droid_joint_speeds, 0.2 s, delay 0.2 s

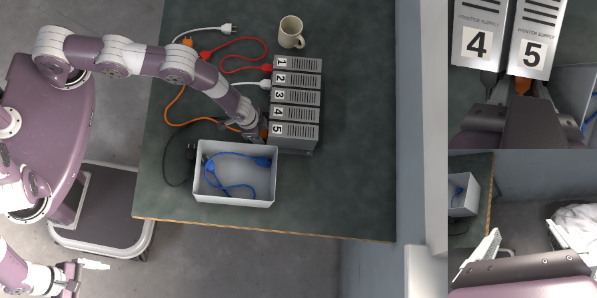R joints 67 -9 47 126 90 41 18, 294 -366 307, 68 7 -73, 17 -98 7, 94. L joints 2 87 -11 75 -9 8 12, 621 216 45, 35 4 -93, 10 -100 0, 50. Torso joints 888. Base. Camera 608 -397 1675, -6 31 -95, 98 19 0

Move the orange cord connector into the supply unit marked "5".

[0.01, 0.00, 0.00, 0.00, -0.01, 0.01, 0.00, 0.00, 0.00, -0.14, 0.03, 0.16, -0.06, -0.05, 0.06, 0.47, 0.000, 0.000, 0.000, 0.00]
